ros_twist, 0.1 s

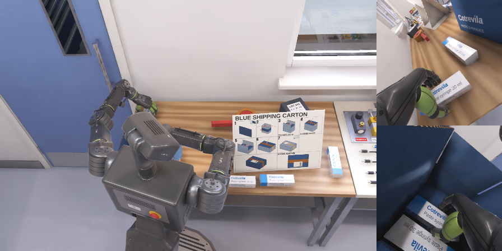R 297 193 858, -7 -9 -99, -27 96 -7, 38, tips 14 18 124, 21 72 125, 4 71 125, -13 71 121, -28 69 109. L 571 351 852, -1 3 -100, -23 97 3, 64, tips 15 -7 124, 21 -86 125, 4 -86 125, -13 -87 122, -28 -89 109. Base. Camera -472 -417 2331, 55 28 -79, 36 -93 -7

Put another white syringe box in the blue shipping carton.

right_twist: {linear: {x: 0.000, y: -0.007, z: -0.007}, angular: {x: 0.00, y: 0.00, z: 0.00}}
right_gripper: {position: 0.023}
right_thumb: {thumb_x: 0.000, thumb_y: 0.000, thumb_z: 0.000}
right_index: {index_x: 0.000, index_y: 0.000, index_z: 0.000}
right_middle: {middle_x: 0.000, middle_y: 0.000, middle_z: 0.000}
right_ring: {ring_x: 0.000, ring_y: 0.000, ring_z: 0.000}
right_little: {little_x: 0.000, little_y: 0.000, little_z: 0.000}
left_twist: {linear: {x: 0.000, y: 0.000, z: 0.000}, angular: {x: 0.00, y: 0.00, z: 0.00}}
left_gripper: {position: 0.064}
left_thumb: {thumb_x: 0.000, thumb_y: 0.000, thumb_z: 0.000}
left_index: {index_x: 0.000, index_y: 0.000, index_z: 0.000}
left_middle: {middle_x: 0.000, middle_y: 0.000, middle_z: 0.000}
left_ring: {ring_x: 0.000, ring_y: 0.000, ring_z: 0.000}
left_little: {little_x: 0.000, little_y: 0.000, little_z: 0.000}
cmd_vel: {linear: {x: 0.000, y: 0.000}, angular: {z: 0.00}}
